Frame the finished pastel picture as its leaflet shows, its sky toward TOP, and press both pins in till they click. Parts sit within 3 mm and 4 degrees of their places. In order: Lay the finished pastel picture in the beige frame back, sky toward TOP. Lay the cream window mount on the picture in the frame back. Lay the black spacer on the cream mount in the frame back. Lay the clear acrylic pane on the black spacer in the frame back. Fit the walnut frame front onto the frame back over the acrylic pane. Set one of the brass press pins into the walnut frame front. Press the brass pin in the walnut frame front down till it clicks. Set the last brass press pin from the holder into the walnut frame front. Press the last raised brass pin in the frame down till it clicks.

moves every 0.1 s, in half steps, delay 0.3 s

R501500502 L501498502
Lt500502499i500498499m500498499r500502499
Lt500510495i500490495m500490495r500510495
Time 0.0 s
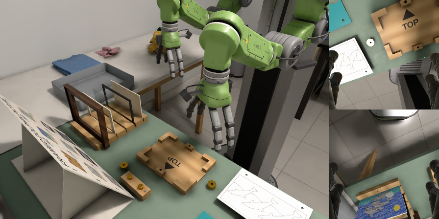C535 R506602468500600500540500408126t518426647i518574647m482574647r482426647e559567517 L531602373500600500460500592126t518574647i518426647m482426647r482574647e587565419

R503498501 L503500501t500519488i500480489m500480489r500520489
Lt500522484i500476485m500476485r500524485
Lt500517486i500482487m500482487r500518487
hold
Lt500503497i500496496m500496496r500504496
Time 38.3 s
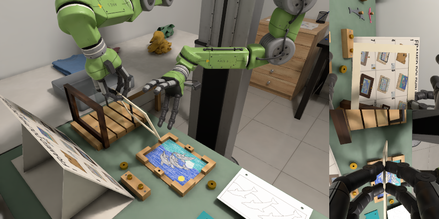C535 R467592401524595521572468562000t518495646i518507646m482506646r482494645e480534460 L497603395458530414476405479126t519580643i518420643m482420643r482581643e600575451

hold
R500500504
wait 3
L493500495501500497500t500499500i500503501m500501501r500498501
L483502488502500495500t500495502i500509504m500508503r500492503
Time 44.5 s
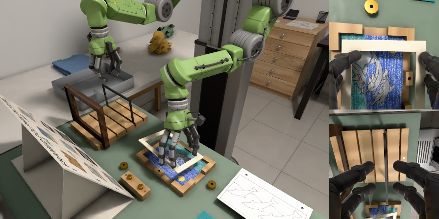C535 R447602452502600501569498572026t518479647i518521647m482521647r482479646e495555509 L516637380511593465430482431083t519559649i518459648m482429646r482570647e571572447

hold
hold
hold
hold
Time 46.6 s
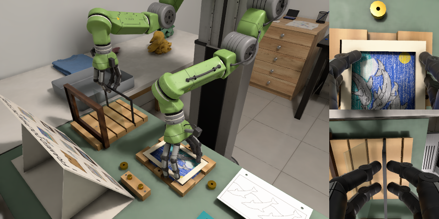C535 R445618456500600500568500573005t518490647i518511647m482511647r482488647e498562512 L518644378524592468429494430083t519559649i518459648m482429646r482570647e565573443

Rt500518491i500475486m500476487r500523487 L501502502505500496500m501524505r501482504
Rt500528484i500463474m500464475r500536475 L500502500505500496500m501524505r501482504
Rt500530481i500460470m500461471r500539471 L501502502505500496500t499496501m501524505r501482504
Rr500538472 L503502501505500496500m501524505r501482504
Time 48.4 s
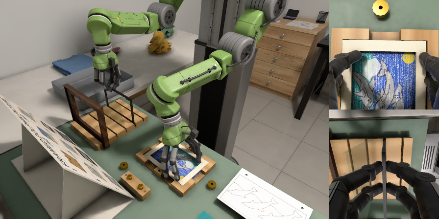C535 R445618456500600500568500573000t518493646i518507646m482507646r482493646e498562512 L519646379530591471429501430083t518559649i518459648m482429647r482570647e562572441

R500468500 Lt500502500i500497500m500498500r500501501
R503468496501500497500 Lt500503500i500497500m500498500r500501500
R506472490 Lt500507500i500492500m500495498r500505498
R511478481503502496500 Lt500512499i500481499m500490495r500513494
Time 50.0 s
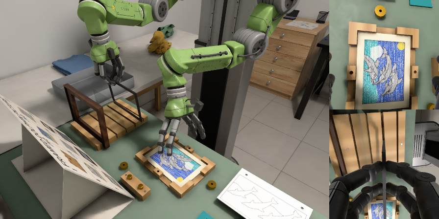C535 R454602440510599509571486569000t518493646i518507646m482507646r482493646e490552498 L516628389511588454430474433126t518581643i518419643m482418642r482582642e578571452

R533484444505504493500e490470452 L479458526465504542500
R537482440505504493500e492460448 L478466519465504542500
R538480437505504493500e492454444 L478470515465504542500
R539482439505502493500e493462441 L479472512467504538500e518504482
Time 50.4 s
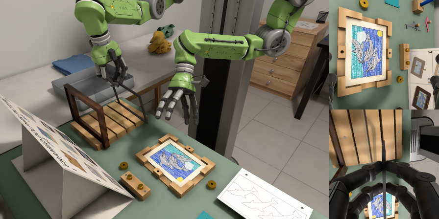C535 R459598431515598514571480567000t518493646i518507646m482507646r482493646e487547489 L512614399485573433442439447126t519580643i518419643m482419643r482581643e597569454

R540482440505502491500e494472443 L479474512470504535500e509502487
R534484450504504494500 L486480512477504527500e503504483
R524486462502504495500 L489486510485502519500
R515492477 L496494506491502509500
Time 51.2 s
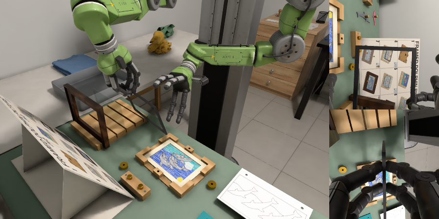C535 R473592408525595521572467562000t518493646i518507647m482507646r482493646e484535468 L504603403458531414475406478126t519580643i518419643m482419643r482581643e605570446

hold
hold
hold
L499498503
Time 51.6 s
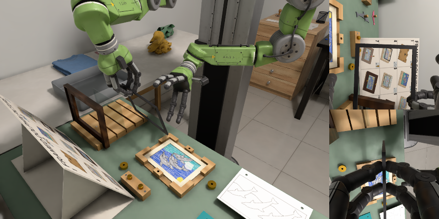C535 R474592408525594521571467562000t518493646i518507646m482507646r482493646e484535467 L504603403458530414475406479126t519580643i518419643m482419643r482581643e605570446

R500498504
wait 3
L492502497i500502501m500503502r500497501
L484504490498500501500t500496501i500508503m500509503r500492503
L474508479497502499500t500499501i500502501m500502501r500498501
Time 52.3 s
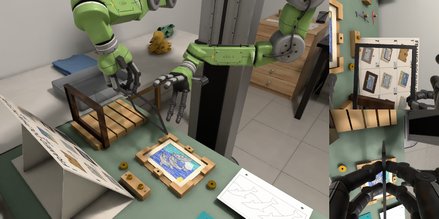C535 R473592408525594521571467562000t518493646i518507646m482507646r482493646e484535467 L504603403458530414475406479126t519580643i518419643m482419643r482581643e605571446

L466512472t500498501i500504502m500504502r500497502
L468512476498502501500t500501500i500498499m500497498r500502499
L475508481m500498499
L486504489t500501500i500498499r500502499
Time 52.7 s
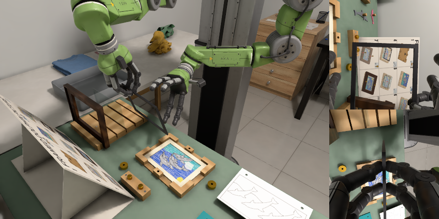C535 R473592408525594521571467562000t518493646i518507646m482507646r482493646e484535467 L500604400458530414475405480126t519578644i518424645m482425645r482576645e602572448

L494502496
hold
hold
Lt500494502i500501501m500503501r500499501
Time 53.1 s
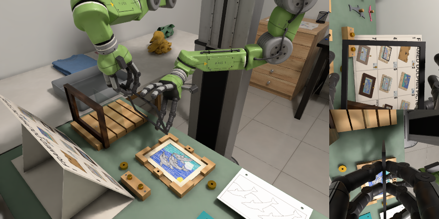C535 R473592408525594521571467562000t518493646i518507647m482507646r482493646e484535468 L495606395457529414475405481126t519579644i518422644m482422644r482578644e597574451

Lt500488503i500506503m500508503r500493503
Lt500487501i500511502m500511502r500489502
Lt500493500i500511501m500510501r500489501
Li500511501m500501501r500498501
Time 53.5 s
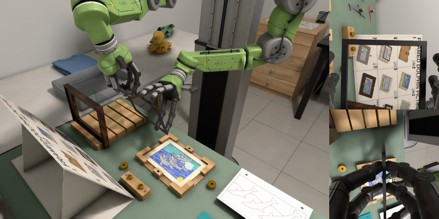C535 R473592408525594521571467562000t518493646i518507646m482507646r482493646e484535468 L495606395457529414475405480126t519575646i518422644m482423645r482578644e597574451

Lt500497500i500506500m500500501r500500501
Lt500493500i500506500
Lt500493500i500505500
Lt500503501i500502501m500505502r500494502
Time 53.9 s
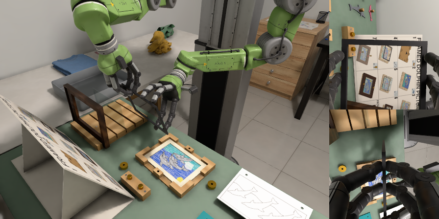C535 R473592408525594521571467562000t518493646i518507647m482507646r482493646e484535468 L494606395457529414475405480113t519565646i518436647m482428646r482572645e597574451

Lt500500502i500510502m500513504r500487504
Lt500494502i500517502m500520505r500480505
Lt500491502i500519502m500521505r500478505
Lm500520504
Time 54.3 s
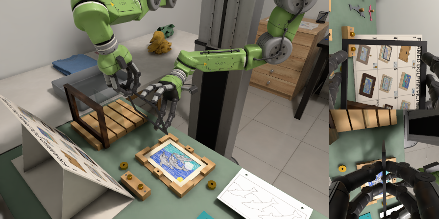C535 R473592408525594521571467562000t518493646i518507647m482507646r482493646e484535468 L494606395457529414475405480107t519562647i518439647m482428646r482572646e597574451

Lm500519504
hold
Lr500477505
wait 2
Rt500515493i500477488m500479489r500521489
Rt499500500i500499500m500499500r500501500
Rt500499500i500501500m500501500r500499500
Rt500499500i500501500m500501500r500499500
Rt500499499i500501499m500501499r500499499
Rt500498499i500502499m500502499r500498499
Rt500495500i500505500m500505500r500495500
hold
Ri500503500r500497501
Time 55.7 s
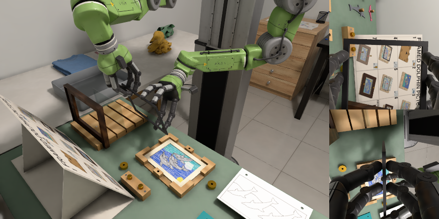C535 R473592408525594521571467562004t518491647i518510647m482510647r482490646e484535468 L495606395457529414475405481105t519562648i518441647m482431647r482572646e597574451

Rm500501500
R499496503
R495494504 L502502504
R487490511499500503500t500494500i500505500m500506500r500495500 L504508503501500497500
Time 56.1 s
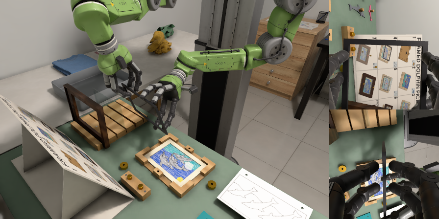C535 R473592408525594521571467562013t518486647i518515647m482514647r482486646e484535468 L494606395457529414475405480105t519562648i518441648m482431647r482572646e597574451

R477488522t500493500i500506500m500507500r500494500 L507516501505500493500
R465494537495498504500t500495500 L515522495512500488500
R454502551493496508500r500497500 L522528487519498480500
R446512567490494512500 L529534481528498471500
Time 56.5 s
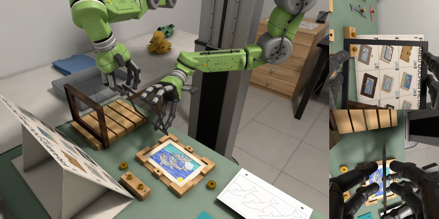C535 R471591409524595521572468562019t518482647i518517647m482517646r482483647e484534468 L495608395457530415474406480105t519562648i518441648m482431647r482572646e597574451

R439520576486494513500 L533538477534498465500
R438524582487494515500 L534538474538498464500
R438526582487494515500 L533538473537498462500
R441528576487494515500 L532538471537498462500
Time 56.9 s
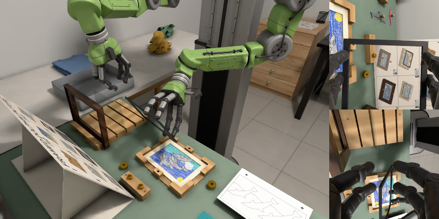C535 R461592421517597515571477566025t518479647i518521647m482521646r482479647e484536478 L500616391465551421458416464105t519562648i518441648m482431647r482572646e598573453

R447530568491494513500 L534540470539498461500
R453532559492496511500 L532542469537500462500
R461532548494496510500 L531542472535500463500
R472530538496498506500 L528542475532498466500
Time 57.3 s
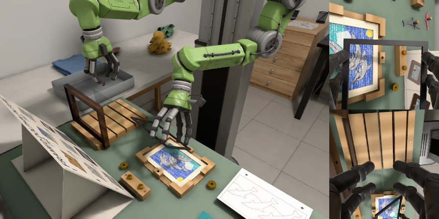C535 R447598437506600505570492571025t518479647i518521647m482521646r482479647e487544495 L508625385485578439439444444105t519562648i518441648m482431647r482572646e589571456

R483524528497498504500 L523540480530498470500
R490514516 L517534485523498478500
R495506509499500503500 L513526489514498484500
Re496528497 L509516496508500489500
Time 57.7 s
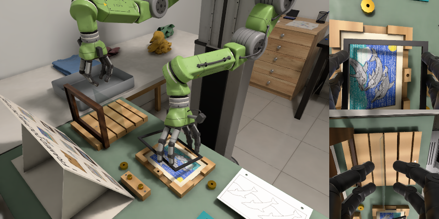C535 R439605447501600500569499572025t518479647i518521647m482521646r482479647e489549503 L515635380507592462429478433105t519562648i518441648m482431647r482572646e574571450

L505506497505500496500
L503502501
Re496512497 Le499498498
hold
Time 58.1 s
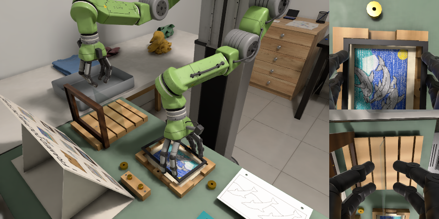C535 R437606448500600500569500573025t518479647i518521647m482521646r482479647e490552504 L517641378518594471428493431105t519562648i518441648m482431647r482572646e566570444

hold
hold
R501508502 L501502502
R501520502 L501506502
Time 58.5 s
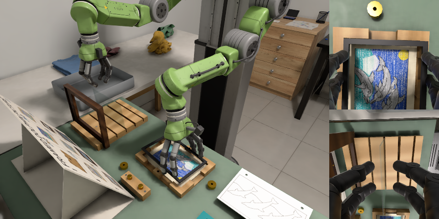C535 R438606448500600500569500573025t518479647i518521647m482521646r482479647e490554504 L517641378518594472428493431105t519562648i518441648m482431647r482572646e566570443

R503534501 L501508502
R502544499t500503500i500497500m500498500r500503500 L501510502501498497500
R503542501t500505500i500495500m500495500r500505500 L503508501
R501534502500500500500t500505500i500495500r500505500 L502504499499500498500
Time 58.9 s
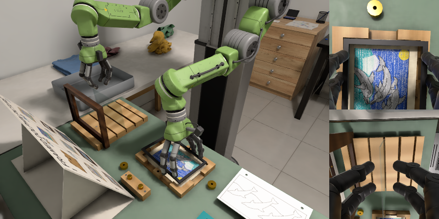C535 R438609448500600500569500573025t518479647i518521647m482521646r482479647e490555504 L517642378518594472428493431105t519562648i518441648m482431647r482572646e566570443

R501520502t500505500i500495500m500495500r500505500 L504504500496500497500i500517501r500476505
R501510502t500505500i500495500m500495500r500505500 L504502500494500496500
Rt500505500i500495500m500495500r500505500 L503502501493500495500
Rt500505500i500494500m500495500r500505500 L502502504493500495500
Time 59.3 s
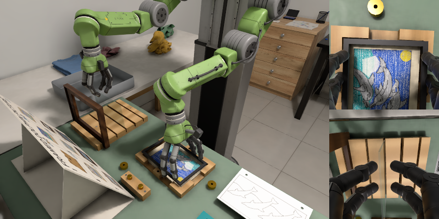C535 R438618448500600500569499573016t518484647i518516647m482517646r482484647e490559504 L518643378520594472429494430105t519562648i518441648m482431647r482572646e565571442

Rt500505500i500494500m500495500r500506500 L500502504496500495500
R503500501t500505500i500494500m500495500r500506500 L503502505498500496500
Rt500502500i500497500m500495500r500506500 L502500504500500496500
Ri500497499m500499500r500502500 L502500504503500496500
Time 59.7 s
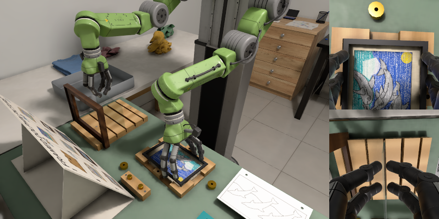C535 R438619448500600500569500573003t518491647i518510647m482511647r482489647e490559504 L518644378524592468428494430105t519562648i518441647m482431647r482572646e565571443

Rt500512494i500482491m500484492r500516491 L501502502505500496500
Rt500523487i500468480m500470481r500531480 L500504500505500496500
R501500502t500529481i500459469m500461471r500539470 L500502500505500496500
Rr500538471 L501500502
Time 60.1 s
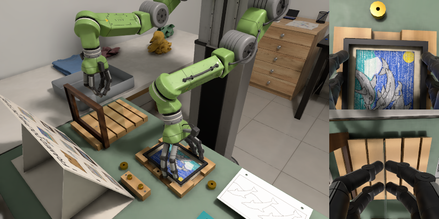C535 R438619448500600500569500573000t518492647i518508648m482509647r482493648e490559504 L518645379526591468428497430105t519562648i518441647m482431647r482572646e563571442

Ri500460470 L503500501502500499500
Rm500462473r500537472
hold
hold
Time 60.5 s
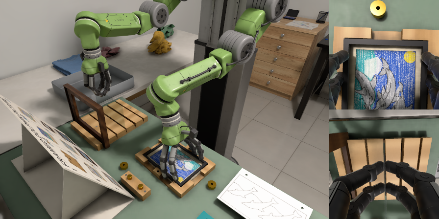C535 R438619448500600500569500573000t518495646i518507646m482507646r482495646e490559504 L518645379529591471428501430105t519562648i518441647m482431647r482572646e561570441

hold
hold
R503498501
L503500501
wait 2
R502494499 L501498502496500497500
R503490501 L501498502496500495500t500494501i500513501m500514503r500481505
R501482502 L501500502493500495500t500498500i500504500m500505501r500494502
R501476502 L498500501492500493500t500501500i500499500m500499500r500501500
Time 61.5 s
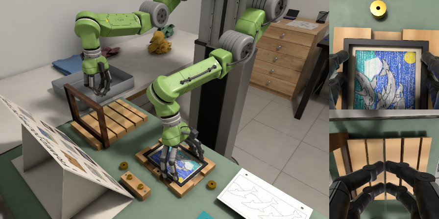C535 R438619448500600500569500573000t518495646i518507646m482507646r482495646e490559504 L518645378529591471428501430105t519562648i518441647m482431647r482572646e561570440

R500468500 L498500501494500492500t500502500i500498500r500501500
R502466499 L501500502496500495500t500504500i500495500m500499501r500501500
R505468496502500499500 Lt500503500i500496500m500498500r500502500
R509472491 Lt500507500i500492500m500495498r500505498
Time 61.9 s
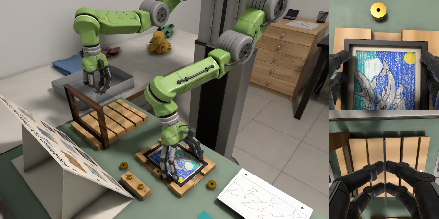C535 R438616448500600500568500573000t518495646i518507646m482507646r482495646e490558504 L518646378533589467428500430102t519561648i518443648m482430647r482573646e560571440

R514476484503502496500 Lt500513496i500483496m500489494r500509495
R516480479505502496500 L500496500t500513496i500484496r500507496
R518484473505502493500 L500490500t500508496m500495497r500503498
R520486472505502493500 L501482502i500496498m500499500r500499501
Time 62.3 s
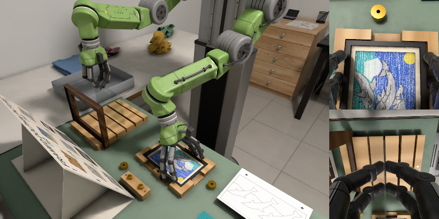C535 R438609447500600501569499573000t518495646i518507646m482507646r482495646e490555503 L518646378534587465428501430115t519567648i518436648m482427647r482577645e559571440

R520486472504502494500 L499468507497500504500t500501499m500501501r500498501
R520486472505502496500 L496454515492502511500r500498501
R522486472504502494500 L493442530485502519500
R523484473504502494500 L488434544478504528500
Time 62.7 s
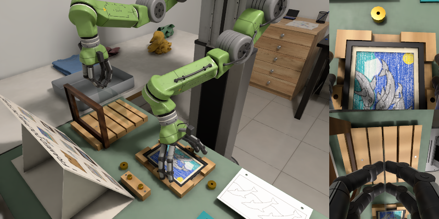C535 R442606441505600505570493571000t518495646i518507646m482507646r482495646e487552498 L518644378534587465428501430126t519579644i518420644m482418642r482582642e560570441

R521484474504502494500 L483428553473504536500
R520484472505504496500 L481426556468504540500
R522486467506504495500 L478432551467506541500
R526484463505502493500 L478438542467506543500
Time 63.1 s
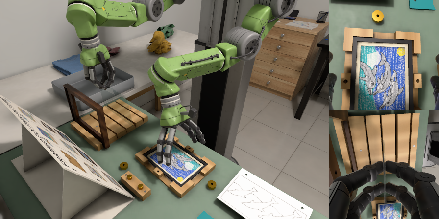C535 R446603435509599508570488570000t518495646i518507646m482507646r482495646e485550493 L515632384521587456428483433126t519580643i518420643m482419643r482581643e570569448

R532484456505502493500 L476450532467506543500
R537484448505504493500 L475460521467506543500
R542482444505504493500 L476466514467506543500
R543480443505502493500e496462446 L474468511467506543500
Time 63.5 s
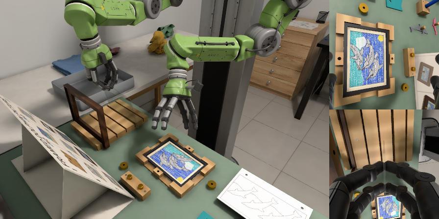C535 R451600428513598513571482568000t518495646i518507646m482507646r482495646e483546485 L510617394494576435436447444126t519580643i518420643m482419643r482581643e588569454

R545480442505502491500 L476472510469506542500
R543480443505504491500 L478474511472506538500
R537484453504504494500 L482480509478506528500
R529486464503502496500 L487488506485504519500
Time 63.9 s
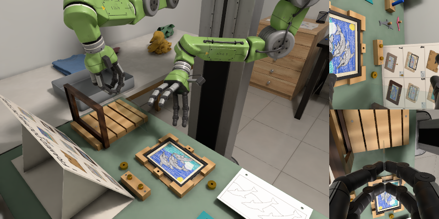C535 R460597416519597518571474565000t518495646i518507646m482507646r482495646e482540474 L504608397471553420456419462126t519580643i518420643m482419643r482581643e599570452

R518490478501502497500 L494494505
R509494491 L497496504497500504500
R503498501499500498500
hold
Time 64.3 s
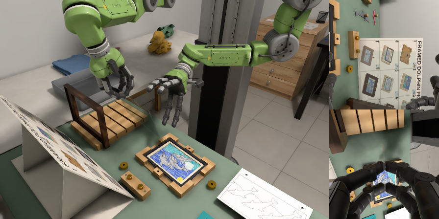C535 R468593405523595521571468562000t518495646i518507646m482507646r482495646e482535464 L500603398459532415474406477126t519580643i518420643m482419643r482581643e601571449

R499498503
hold
Lt500498501i500502501m500502501r500498501
L496502495t500497502i500504502m500506503r500496502
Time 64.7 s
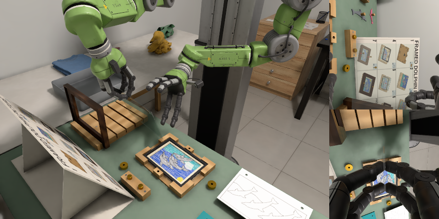C535 R470593404524594522571467562000t518495646i518507646m482507646r482495646e482534462 L499603398458530414475405479126t519580643i518420643m482419643r482581643e601572449

L486504489t500499501i500501501m500502501r500499501
L475510481t500497501i500504502m500505502r500496502
L468514476t500501499i500499500m500499499r500501500
L469512477t500501499r500501500
